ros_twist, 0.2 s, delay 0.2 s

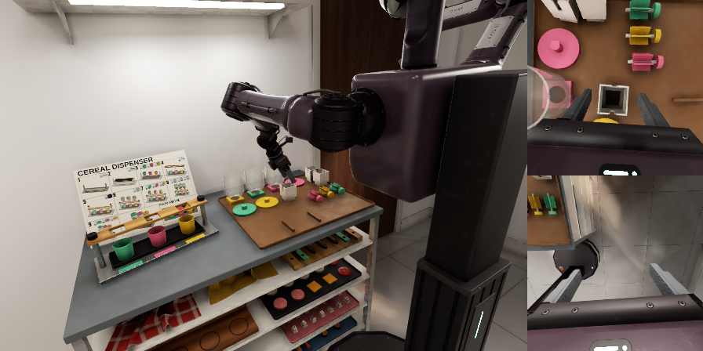R 362 -471 1209, 0 0 -100, 7 -100 0, 110. L 580 31 915, -3 -42 -91, -100 8 0, 74. Base. Camera -354 597 1355, 84 -40 -36, -46 -89 -8

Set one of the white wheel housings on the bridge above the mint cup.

right_twist: {linear: {x: 0.000, y: 0.000, z: 0.000}, angular: {x: 0.00, y: 0.00, z: 0.00}}
right_gripper: {position: 0.110}
left_twist: {linear: {x: 0.000, y: 0.000, z: 0.000}, angular: {x: 0.00, y: 0.00, z: 0.00}}
left_gripper: {position: 0.074}
cmd_vel: {linear: {x: 0.000, y: 0.000}, angular: {z: 0.00}}
